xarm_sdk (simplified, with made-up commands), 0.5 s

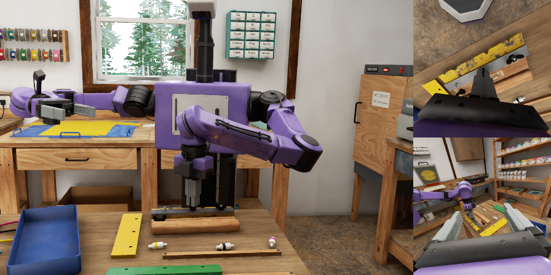R 482 -267 274, 32 95 -7, 95 -31 5, 94. L 479 54 55, 0 1 -100, 35 94 1, 3. Camera 1383 242 413, -97 -17 -20, -17 98 2
right.set_servo_cartesian([481.6, -266.7, 273.9, 145.4, -85.1, 106.3])
right.set_gripper_position(850)
left.set_servo_cartesian([479.3, 54.3, 54.8, 179.7, 0.1, 159.3])
left.set_gripper_position(29)

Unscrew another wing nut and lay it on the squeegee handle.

right.set_servo_cartesian([481.5, -267.0, 273.7, 145.2, -85.1, 106.4])
left.set_servo_cartesian([478.8, 53.4, 54.6, 179.9, 0.0, 141.1])
left.set_gripper_position(391)
